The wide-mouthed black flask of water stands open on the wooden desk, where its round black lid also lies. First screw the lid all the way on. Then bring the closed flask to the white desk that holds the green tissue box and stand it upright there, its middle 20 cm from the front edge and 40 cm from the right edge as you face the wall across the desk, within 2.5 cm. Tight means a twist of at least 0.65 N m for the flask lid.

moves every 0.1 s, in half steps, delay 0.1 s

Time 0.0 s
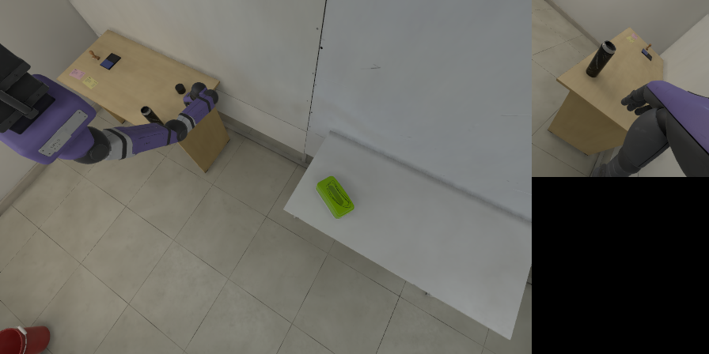C569 R369787464500600500414500552093t515490622i521603619m504605623r487605619l472601598e380722388

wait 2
Ri501500500r500493502l500498501
Ri502500500m501500500r500464501l501481507
Rm502500500r501442485l504457503
Rm502500500r503439464l509440482
Ri501500500r504461462l509452467
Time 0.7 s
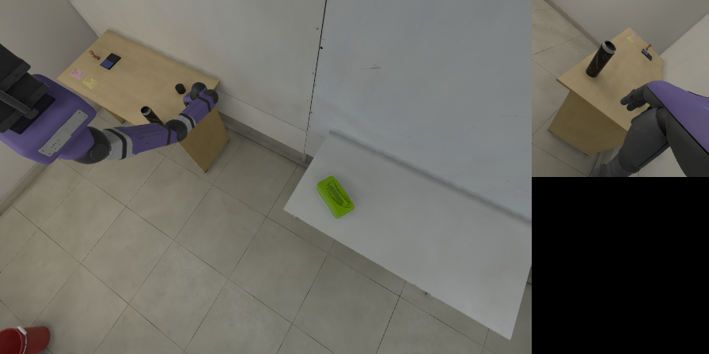C569 R369787464500600500414500552093t515490622i523603619m505605623r487571621l473582605e380722388

Rr503484472l507474470
Rr501497489l503492483
Rr500499495
R502498506500502500500r500499497
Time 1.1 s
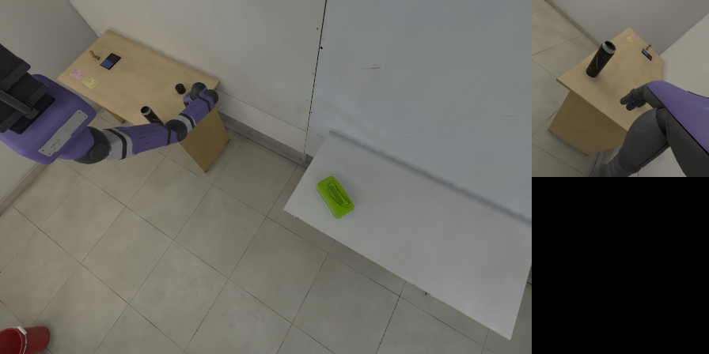C569 R369787464500600500414500552093t515490622i524603619m506605623r491532581l481533573e380722388

R507494515500506497500
R514488535498514494500
R521482552498524491500
R527472567499530488500r500500499
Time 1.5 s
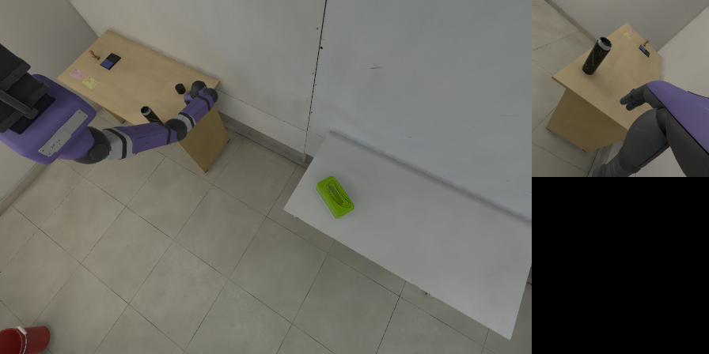C569 R371786468502600499417502556093t515490622i524603619m506605623r491532579l482532571e380721390

R530468571499532488500
R532462574497534490500
R531460569498536491500
R529456566499538493500
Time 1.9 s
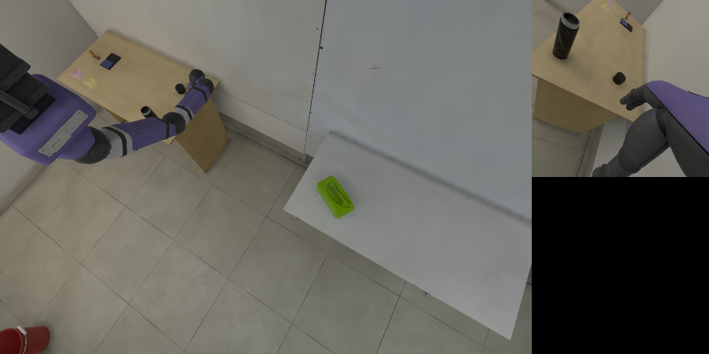C569 R377780482509599496433510573093t515490622i524603619m506605623r491532579l482532571e379717395

R525456561499538493500
R524452557499538493500
R521450552499536496500
R518448549500536497500
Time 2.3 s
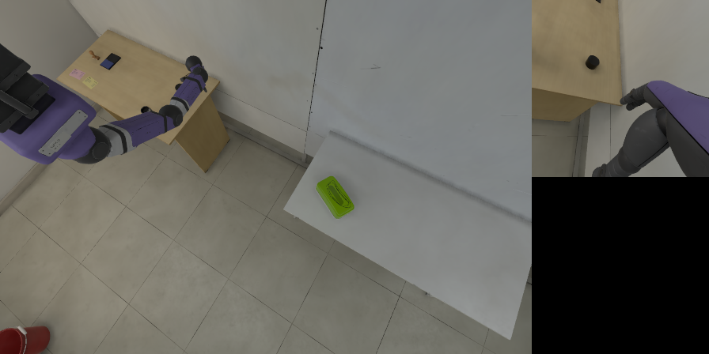C569 R383770495512599491456513589093t515490622i524603619m506605623r491532579l482532571e377712401

R517446548500536500500
R512446541500536500500
R511446540500538503500
R505446532501538504500
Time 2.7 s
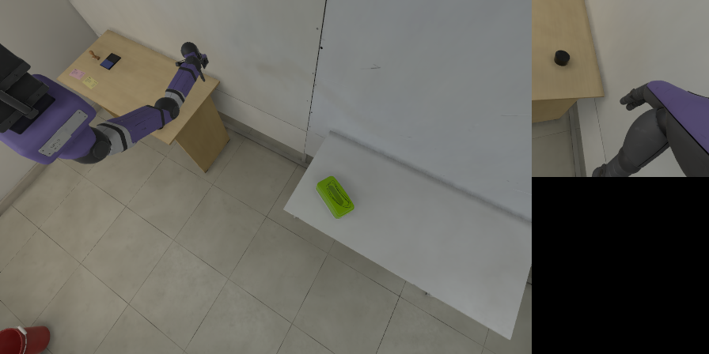C569 R387759505510599488481514597093t515490622i524603619m506605623r491532579l482532571e375707406

R503444530501536504500
R498450524499532506500
R498456520499526506500
R500468513501520504500
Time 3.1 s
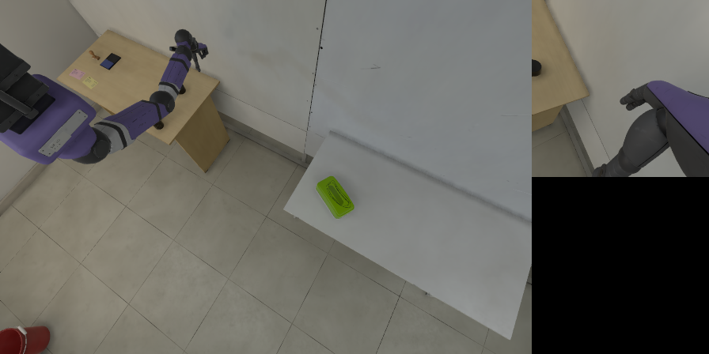C569 R387747512502599486507514599093t515490622i524603619m506605623r491532579l482532571e371702411

R499480508500514503500
R498490504
R498496501500502500500
hold
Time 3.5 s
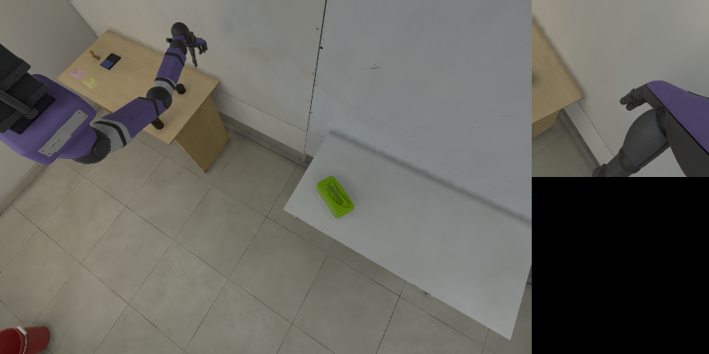C569 R387742514498599486517514597093t515490622i524603619m506605623r491532579l482532571e369699413

hold
hold
B503500500
B511500500
B522500500
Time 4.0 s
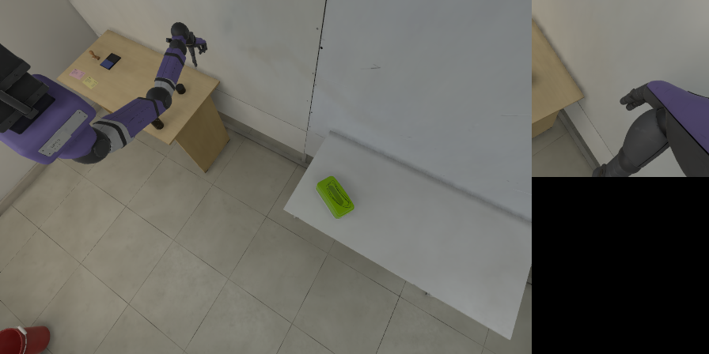C569 R387743514498599486518514597093t515490622i524603619m506605623r491532579l482532571e369699413

B533500500
B543500500
B552500500
B559500500
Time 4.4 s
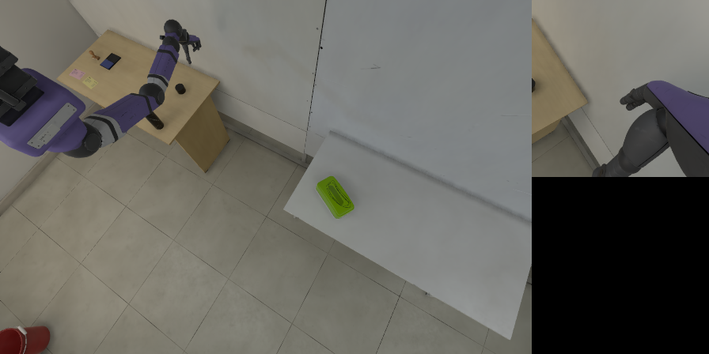C569 R376743520498599486517514597093t515490622i524603619m506605623r491532579l482532571e358699420

B564500500
B567500500
B568500500
B568500500
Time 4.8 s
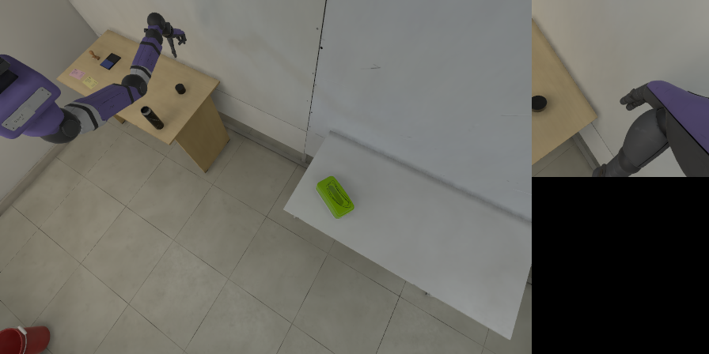C569 R353743534498599486517514597093t515490622i524603619m506605623r491532579l482532571e335699434

B566500500
B562500500
B555500500
B548500500
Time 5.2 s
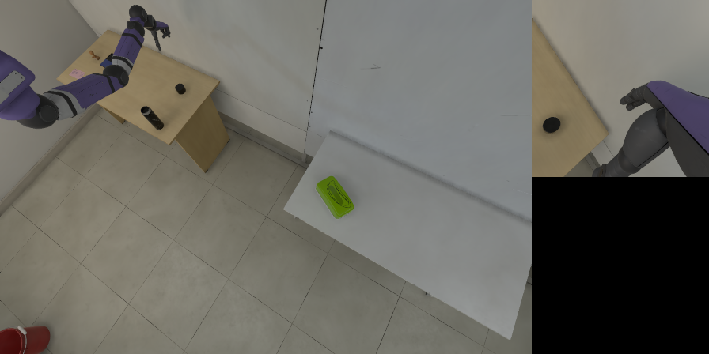C569 R329742549498599486517514597093t515490622i524603619m506605623r491532579l482532571e311699448

B539500500
B529500500
B518500500
hold
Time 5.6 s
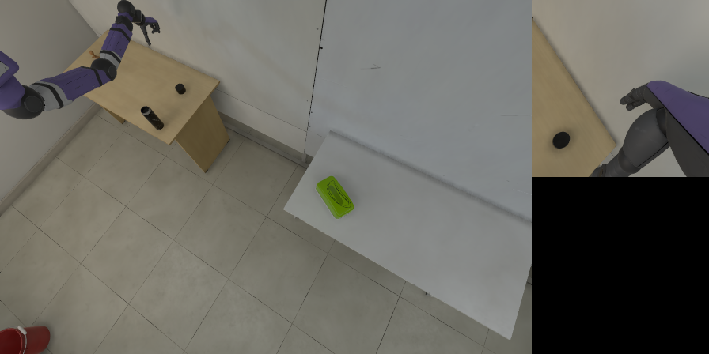C569 R314742558498599486517514597093t515490622i524603619m506605623r491532579l482532571e296699457

hold
hold
R500502500 B501500500
R500506500e500506500
